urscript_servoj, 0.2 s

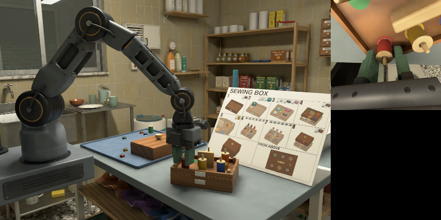R joints 48 33 104 0 43 -61, 364 -338 79, 0 0 -100, 22 -97 0, 32. Torso joints 540. Base. Camera -229 -947 381, 64 75 -17, 76 -65 -2
servoj([0.8380, 0.5694, 1.8218, -0.0032, 0.7517, -1.0621])
rq_move(169)
set_torso([0.540])
set_base([0.000, 0.000, 0.0000])

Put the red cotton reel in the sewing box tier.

rq_move(147)
